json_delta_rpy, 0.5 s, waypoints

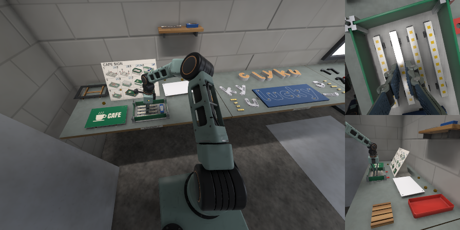R 601 228 32, 0 20 -98, 100 1 0, 13. Base. Head -8 50. Camera -5 124 690, 63 -9 -77, -15 -99 0

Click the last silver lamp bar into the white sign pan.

{"arm": {"position": {"x": 0.2, "y": 2.1, "z": -17.5}, "rotation": {"roll": 0.1, "pitch": -0.5, "yaw": -0.1}, "grip": 0.01}, "base": {"forward": -0.4, "left": -0.1, "turn_left": 0.0}, "head": {"pan": 0.8, "tilt": -0.4}}
